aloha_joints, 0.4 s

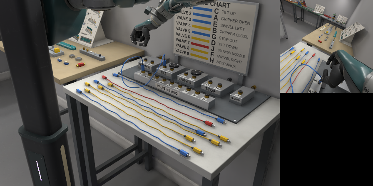R joints 88 47 -110 93 -49 44 135, 494 -68 175, -27 14 -95, 32 95 5, 7, tips 17 31 105, 18 63 107, 6 43 73, -10 40 65, -22 39 59. Torso joints 838. Base. Camera -656 -643 600, 79 39 -46, 43 -90 -2
[1.535, 0.814, -1.927, 1.622, -0.852, 0.767, 2.359, 0.07, 0.017, 0.031, 0.105, 0.018, 0.063, 0.107, 0.006, 0.043, 0.073, -0.010, 0.040, 0.065, -0.022, 0.039, 0.059, 0.838, 0.000, 0.000, 0.000]

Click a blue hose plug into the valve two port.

[1.540, 0.704, -1.878, 1.617, -0.951, 0.855, 2.077, 0.10, 0.017, 0.029, 0.106, 0.017, 0.065, 0.107, 0.006, 0.043, 0.074, -0.010, 0.040, 0.067, -0.021, 0.039, 0.059, 0.838, 0.000, 0.000, 0.000]
